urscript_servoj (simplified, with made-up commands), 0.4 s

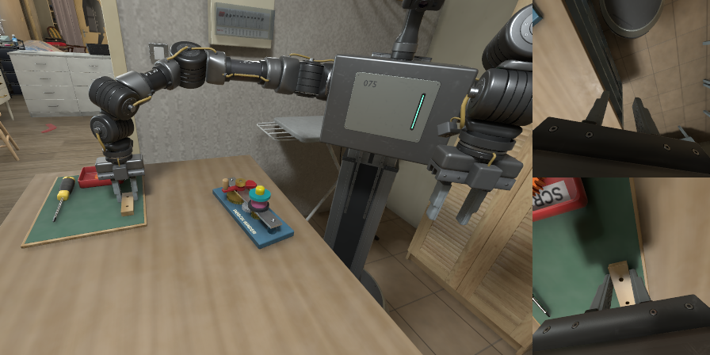R joints 100 55 -126 57 -70 20 46, 530 -621 25, 0 1 -100, -74 68 1, 30. L joints 124 20 -111 113 -69 26 16, 472 140 206, 0 0 -100, -24 97 0, 42. Torso joints 705. Base. Camera 970 -24 462, -82 -32 -47, -40 91 8
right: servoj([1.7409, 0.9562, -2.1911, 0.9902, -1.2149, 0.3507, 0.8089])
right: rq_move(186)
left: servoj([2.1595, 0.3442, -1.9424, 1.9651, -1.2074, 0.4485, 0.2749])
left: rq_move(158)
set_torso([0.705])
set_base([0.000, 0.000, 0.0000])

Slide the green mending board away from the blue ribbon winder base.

right: servoj([1.7099, 0.8999, -2.2300, 0.8292, -1.2046, 0.4266, 0.7254])
right: rq_move(146)
set_base([0.000, 0.000, 0.0003])
